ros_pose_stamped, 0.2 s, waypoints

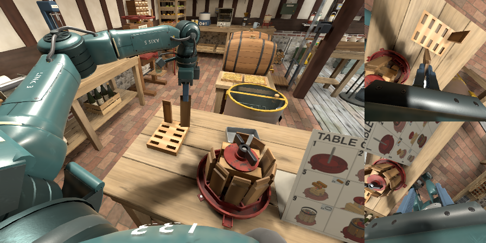R 297 -249 369, -1 -1 -100, -46 -89 1, 52. L 527 256 252, -1 0 -100, 90 43 -1, 7. Base. Head 29 40. Camera 104 41 531, 67 37 -64, 48 -88 0
right_pose: {position: {x: 0.2970, y: -0.2492, z: 0.3688}, orientation: {x: 0.971, y: -0.237, z: -0.003, w: 0.006}}
right_gripper: {position: 0.0518}
left_pose: {position: {x: 0.5267, y: 0.2555, z: 0.2525}, orientation: {x: -0.535, y: -0.845, z: 0.003, w: 0.003}}
left_gripper: {position: 0.0068}
base: {forward: 0.0000, left: 0.0000, turn_left: 0.000}
head: {pan: 0.498, tilt: 0.701}

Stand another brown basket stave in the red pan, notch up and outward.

right_pose: {position: {x: 0.2970, y: -0.2493, z: 0.3689}, orientation: {x: 0.971, y: -0.237, z: -0.003, w: 0.006}}
left_pose: {position: {x: 0.5187, y: 0.2031, z: 0.2543}, orientation: {x: -0.497, y: -0.868, z: 0.005, w: -0.001}}
left_gripper: {position: 0.0000}
base: {forward: 0.0001, left: 0.0000, turn_left: 0.000}
